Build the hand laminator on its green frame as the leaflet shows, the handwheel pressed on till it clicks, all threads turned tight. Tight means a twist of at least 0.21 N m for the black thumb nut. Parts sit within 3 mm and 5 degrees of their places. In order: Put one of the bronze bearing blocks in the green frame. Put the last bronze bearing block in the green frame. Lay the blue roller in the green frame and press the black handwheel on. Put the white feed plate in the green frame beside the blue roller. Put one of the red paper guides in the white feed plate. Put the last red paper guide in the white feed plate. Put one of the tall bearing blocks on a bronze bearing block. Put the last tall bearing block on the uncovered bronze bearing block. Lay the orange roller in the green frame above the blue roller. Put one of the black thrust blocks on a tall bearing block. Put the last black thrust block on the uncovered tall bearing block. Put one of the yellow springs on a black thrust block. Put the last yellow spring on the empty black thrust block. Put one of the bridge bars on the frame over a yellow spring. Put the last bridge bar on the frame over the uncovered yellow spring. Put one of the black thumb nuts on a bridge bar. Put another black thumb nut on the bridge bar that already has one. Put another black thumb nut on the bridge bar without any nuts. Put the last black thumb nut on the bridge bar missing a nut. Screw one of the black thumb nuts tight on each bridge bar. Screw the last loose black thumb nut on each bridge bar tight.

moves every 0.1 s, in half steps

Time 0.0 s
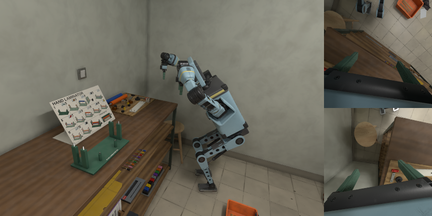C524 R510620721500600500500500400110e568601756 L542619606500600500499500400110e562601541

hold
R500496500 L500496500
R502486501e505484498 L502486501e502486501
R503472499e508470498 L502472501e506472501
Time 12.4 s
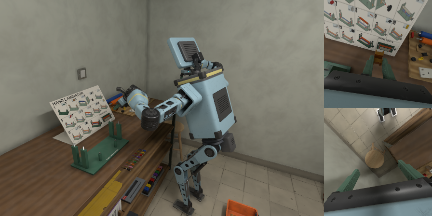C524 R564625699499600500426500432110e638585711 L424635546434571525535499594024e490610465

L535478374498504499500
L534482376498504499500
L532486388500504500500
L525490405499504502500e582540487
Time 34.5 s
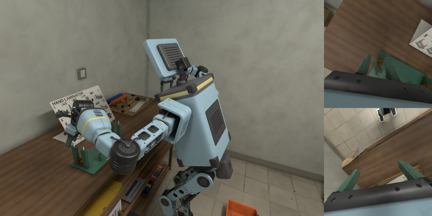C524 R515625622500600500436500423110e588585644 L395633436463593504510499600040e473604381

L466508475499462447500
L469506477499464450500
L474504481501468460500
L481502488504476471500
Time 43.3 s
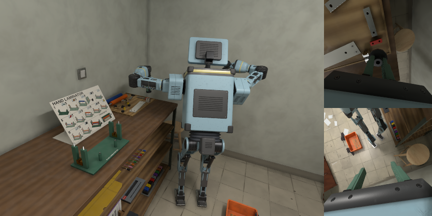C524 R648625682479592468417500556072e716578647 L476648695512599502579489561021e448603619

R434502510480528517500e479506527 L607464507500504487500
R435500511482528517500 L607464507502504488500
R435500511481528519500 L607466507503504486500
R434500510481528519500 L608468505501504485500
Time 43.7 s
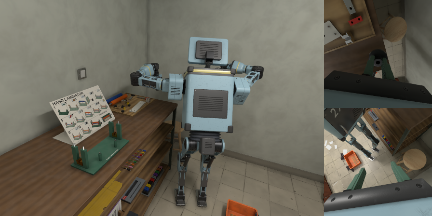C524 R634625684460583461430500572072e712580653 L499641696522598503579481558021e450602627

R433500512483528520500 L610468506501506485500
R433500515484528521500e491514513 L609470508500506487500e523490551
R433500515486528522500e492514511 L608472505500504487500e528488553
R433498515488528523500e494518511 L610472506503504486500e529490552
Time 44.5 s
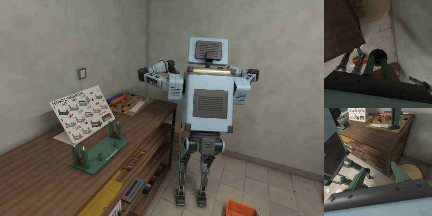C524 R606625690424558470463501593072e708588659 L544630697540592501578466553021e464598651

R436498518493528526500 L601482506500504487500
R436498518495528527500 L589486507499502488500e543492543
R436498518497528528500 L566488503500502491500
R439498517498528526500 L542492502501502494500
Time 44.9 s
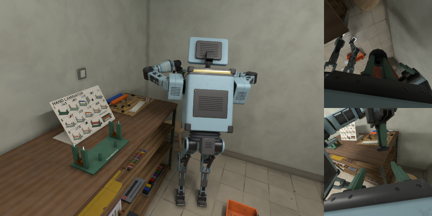C524 R592625694410540485484500599072e706595662 L565626698548588500576459551021e474596660

R450500514498524521500 L520498501
R462498512500518518500
R478498507502510510500 L500498500
R494500503501504503500
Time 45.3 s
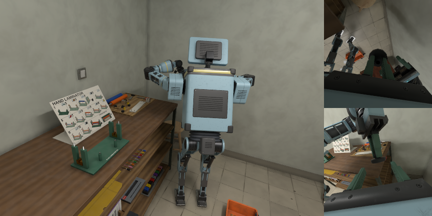C524 R582624698404526500500500600072e704601664 L569626698550587500575457550021e475597661

R500500500
hold
R498502499500500500494
R488504498
R474508498
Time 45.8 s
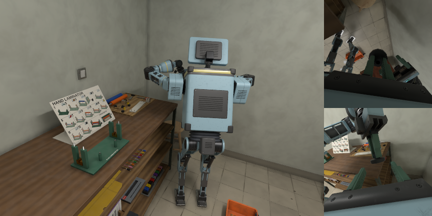C524 R581625697403526500500500600072e703601665 L569626698549587500575457550021e475596661

R457512500
R445514501499500502500
R439514499
R442514499
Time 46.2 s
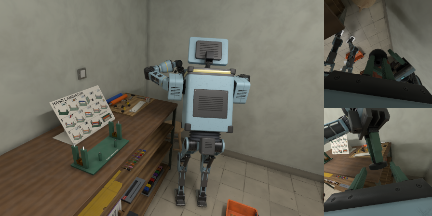C524 R570628698403525500500500600066e695603670 L569626698549587500575457550021e475596661

R455512499 L500500500
R471508498
R487504500
hold
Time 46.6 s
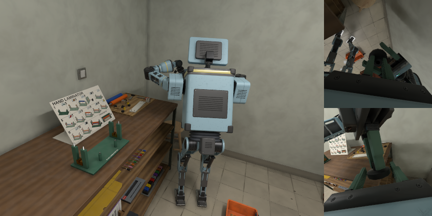C524 R563629697403525500500500600066e689603673 L569626698549587500575457550021e475596661

hold
R500498500502498501460
R500498500502498501460
R500500500500500500460
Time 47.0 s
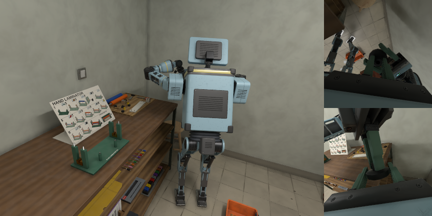C524 R563629698403525500500500600055e688604673 L569626698549587500575457550021e475597661

R499500497500500500490
R499500497500500500490
R501500498500500500490
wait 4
L499500502500500500513
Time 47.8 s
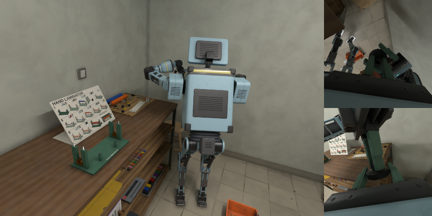C524 R563629698403525500500500600055e689604673 L569626697550587499575457550021e475597661

hold
R500500500 L500500500
hold
hold
hold
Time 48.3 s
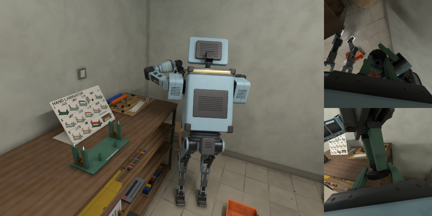C524 R563629697403525500500500600055e689604673 L569626698550587499575457550034e475597662

L491486500
L480472499500498500520
L457464495502492501500
R501500498 L432466491501484503500
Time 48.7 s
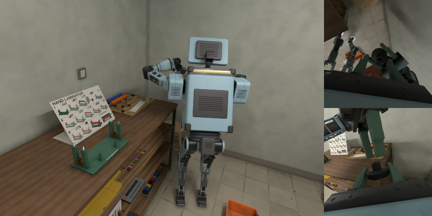C524 R563629698403525500500500600055e689604673 L564621697549587501574457552052e473595659

R514498499500500496500 L403480487500472504500
R533498497500502491500 L382500483501462507500e429500415
R557494494499502484500e537432477 L373512480500456509500e428504401
R578494489499504477500 L372514477498454508500e436512398
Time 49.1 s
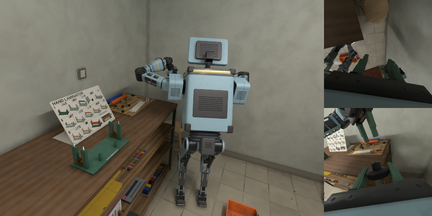C524 R572628696406533501501500600055e693597671 L537620694542589515557461572054e458595642

R594490489501504473500 L373516478498454508500e445514399
R604494487500504470500 L372522477496454507500e457516402
R609490487499504468500 L371522479496456507500e466518405
R609492487497504467500 L372524477495456509500e475518410
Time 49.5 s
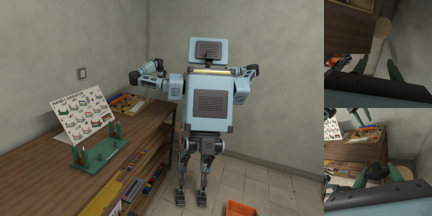C524 R595627693415553504505500600055e705577658 L509624690530592526532465588054e448599620

R609494487498504470500e550458431 L372524477495456509500
R610494488498504470500e556486432 L372524477494454506500
R612494489497504467500e555506439 L374526477494454506500
R612494489497504467500e552520444 L374528477494456508500
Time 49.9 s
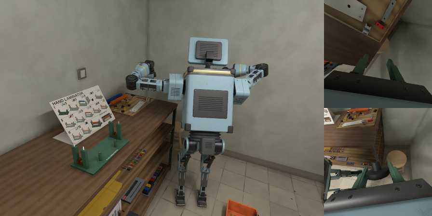C524 R618625690429570506508500600055e716572643 L481630686516594531502469595054e445602602

R612494489497506467500e551530446 L373530476492456507500
R612496489496506469500e546540452 L373532476493456505500
R613496487496506469500e540548458 L373530476494456503500
R613496487496504469500e534544461 L375530475494456503500
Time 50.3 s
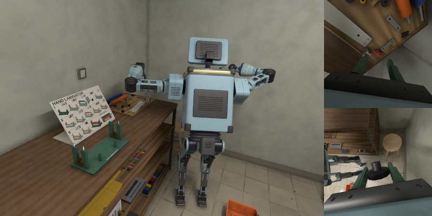C524 R642624687447584507513500599055e726581632 L453636681504596529471474592054e445604591

R615498488497504467500e528540465 L375532475491454504500
R612498489494506468500e521530468 L375534475491454504500
R605498490495506470500e517526473 L375534475492456502500
R591498490496504473500 L376536473493456501500
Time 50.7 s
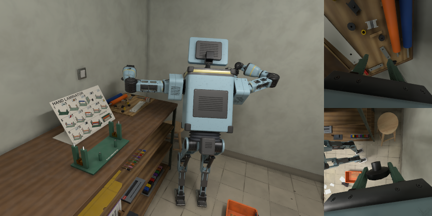C524 R665624684466594506516500599055e732588624 L426644675494597522442479579054e445604588

R567498493497502480500 L378536474493456501500
R545498497498502487500 L378536474493456501500
R523500499 L379536477491458500500
R509500500499500497500 L383536477491458500500
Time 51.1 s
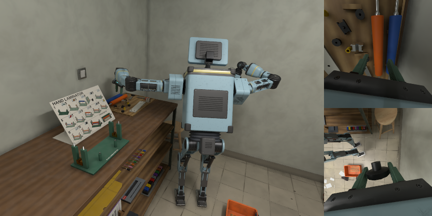C524 R673623683474596504517500598055e733590621 L400652670489599513420484558054e445603594

L399534481494462499500
L417528486496470500500
L439518491497480501500
L462510496497486501500
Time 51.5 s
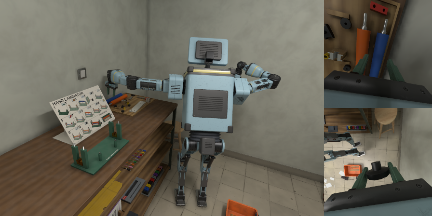C524 R673623683474596504517500598055e733590621 L383657666488599507410486540054e445604607

L482506500
hold
hold
hold
hold
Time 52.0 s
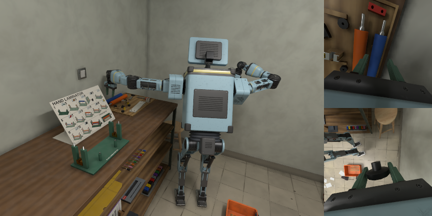C524 R673623683474596504517500598055e733590621 L382657667487599506409486539054e446605610

hold
L505502516500500500494
L510504532
L518506552
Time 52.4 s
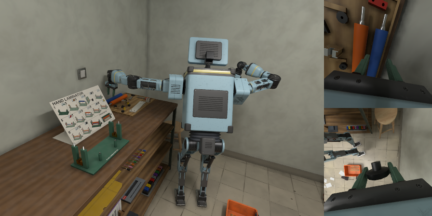C524 R673623683474596504517500598055e733590621 L384658671487599506409486539048e446605613

L519512562e511498551
L518526555
L512538538
L505546516
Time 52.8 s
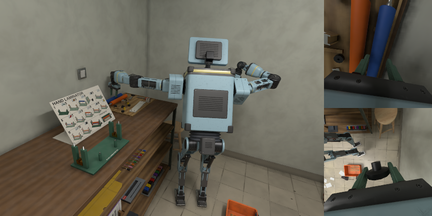C524 R673623683474596504517500598055e733590621 L387665681487599506409486539048e449606623

L500542504
L500534500
L500524500
L500512500
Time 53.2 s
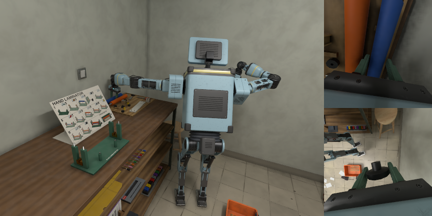C524 R673623683474596504517500598055e733590621 L387671681487599506409486539048e449608624

L500504500
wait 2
L500500500500500500460
L500500500500500500460
L500500500500500500460
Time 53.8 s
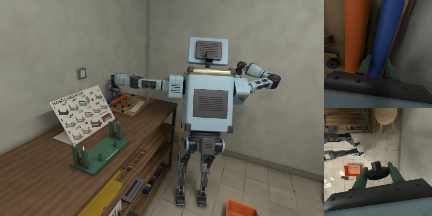C524 R673623683474596504517500598055e733590621 L387671681487599506409486539039e449609624

L497500501499500502490
L497500501499500502490
L497500501499500502490
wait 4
L497484501
L501464503
L520444509500504500500
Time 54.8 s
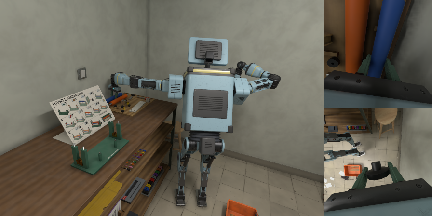C524 R673623683474596504517501598055e733590621 L387669682487599505409486539039e449608624

L544430514501512498500
L571440524501520498500
L592458531499526497500
L603470536499528497500
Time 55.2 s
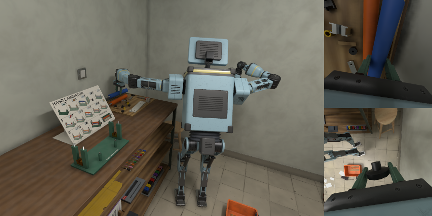C524 R673623683474596504517500598055e733590621 L401657686488599506415487551039e447605615

R500500500 L605472537499528497500
L605474537499528497500
L605474537499530497500
L605476537499530497500
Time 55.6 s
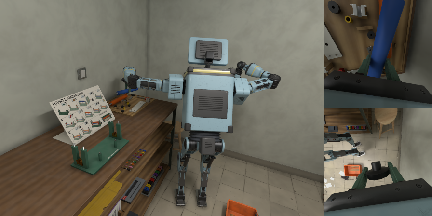C524 R673623683474596504517500598055e733590622 L423652693491599508428488568039e446604614

L606476538497530496500e502492522
L606476538497528496500e506490531
L606474538499528497500e508490536
L605476537498530499500
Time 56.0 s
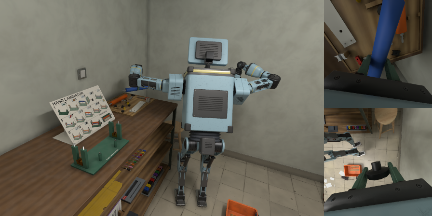C524 R673623683474596504517500598055e733590622 L446648701494600508444491582039e448603619

L603476536498530499500
L605478537498528499500
L604478535496528498500
L604478535496530498500
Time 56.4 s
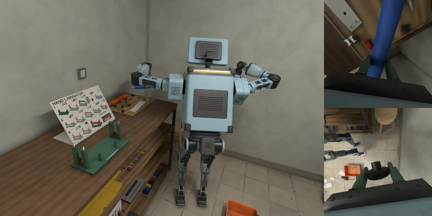C524 R673623683474596504517500598055e733590622 L469644709496600507463493592039e452601630

L603480536498528499500e528486558
L605480537499528497500e534484563
L603478536498528499500e539486564
L604480535498530499500e544490566
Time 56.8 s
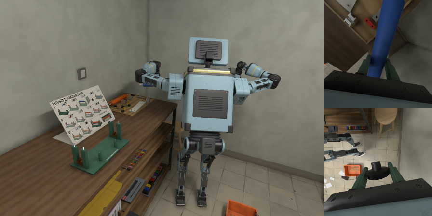C524 R673623683474596504517500598055e733589621 L491640716499600505483495598039e459599644

L603482536498530499500e550488567
L603482536498528499500e556488566
L604480535498528499500e561486564
L604484535497528501500e568486563
